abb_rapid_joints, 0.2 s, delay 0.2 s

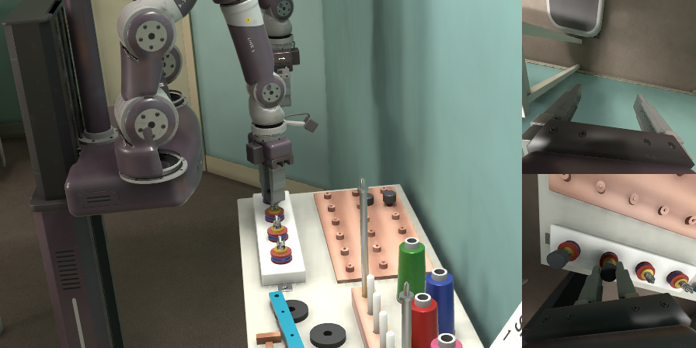R joints -13 8 26 133 1 13 167, 288 -136 68, -1 0 -100, 43 -90 0, 27. L joints 23 7 27 111 0 35 -23, 358 314 121, 0 0 -100, 0 100 0, 94. Torso joints 672. Base. Camera 198 -1622 776, 4 91 -41, 99 -8 -7
T_ROB_R: MoveAbsJ [-13.0,7.8,25.9,133.1,0.6,13.5,166.7], vmax, fine, tool0;
T_ROB_R: g_MoveTo 26.7;
T_ROB_L: MoveAbsJ [22.9,7.5,26.6,110.9,-0.1,35.0,-22.9], vmax, fine, tool0;
T_ROB_L: g_MoveTo 94.0;
Set_torso [671.9];
Set_base [0.0,0.0,0.0];

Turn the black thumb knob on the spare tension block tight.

T_ROB_R: MoveAbsJ [-13.1,7.6,25.7,133.1,0.3,13.8,167.0], vmax, fine, tool0;
T_ROB_R: g_MoveTo 41.7;
T_ROB_L: MoveAbsJ [22.9,7.5,26.6,110.9,0.0,34.9,-22.9], vmax, fine, tool0;
Set_base [0.0,0.1,0.0];
